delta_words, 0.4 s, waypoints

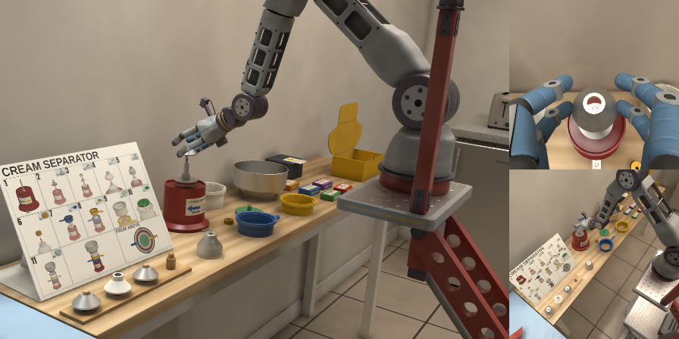R -167 388 1720, -69 58 42, 52 0 85, 47, tips 18 -32 147, 18 32 147, -18 34 147, -18 -34 147. Base. Camera 624, 2 25 97, 100 -8 0

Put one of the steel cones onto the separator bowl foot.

R left 1 down 72 open 1t500500500i500500500m500481496r500519496 B500500500
